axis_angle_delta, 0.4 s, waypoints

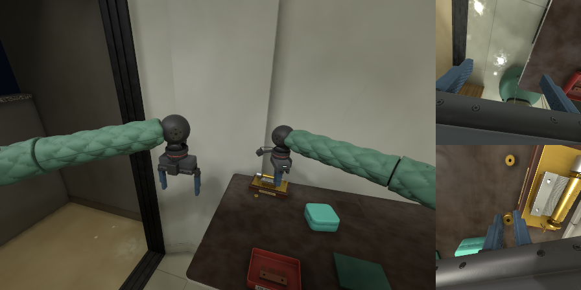R 905 -16 850, 0 0 -100, 96 29 0, 17. L 644 302 934, 0 0 -100, 0 -100 0, 110. Camera 152 29 1329, 88 26 -40, 28 -96 0

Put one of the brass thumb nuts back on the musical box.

right position: 3.3 0.3 0.2; rotation: 0.00 0.00 1.00 47.1; gripper: 0.9
left position: 0.0 0.0 0.0; rotation: 0.62 -0.79 -0.04 0.1
